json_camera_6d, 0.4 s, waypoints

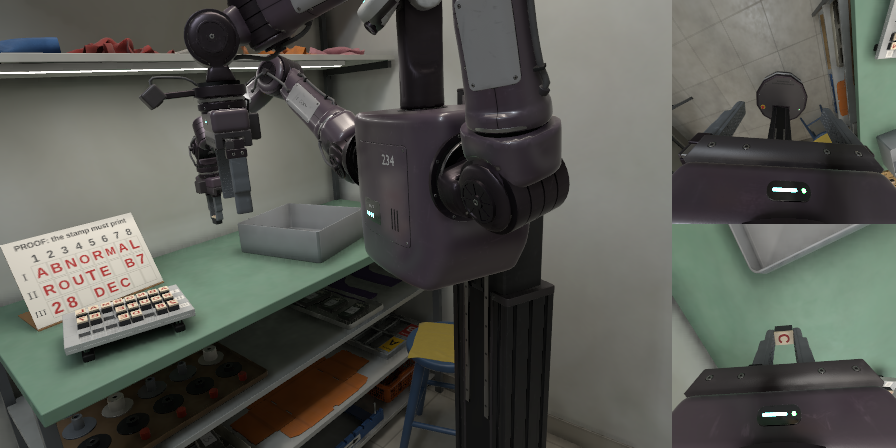R -361 -26 1357, 9 96 27, 66 15 -74, 26. L -143 -39 641, 9 96 27, -37 -22 90, 110. Base. Camera 469, -8 -96 -27
{"right": {"position": [-0.361, -0.026, 1.357], "rotation": [0.746, -0.245, 0.620, 0.661, 0.151, -0.735], "gripper": 0.026}, "left": {"position": [-0.143, -0.039, 0.641], "rotation": [-0.923, 0.181, -0.340, -0.375, -0.224, 0.900], "gripper": 0.110}, "base": [0.000, 0.000, 0.000]}

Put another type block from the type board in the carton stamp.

{"right": {"position": [-0.360, -0.026, 1.357], "rotation": [0.746, -0.244, 0.620, 0.661, 0.152, -0.735], "gripper": 0.020}, "left": {"position": [-0.142, -0.040, 0.641], "rotation": [-0.923, 0.179, -0.340, -0.375, -0.223, 0.900], "gripper": 0.110}, "base": [-0.013, 0.050, 0.219]}
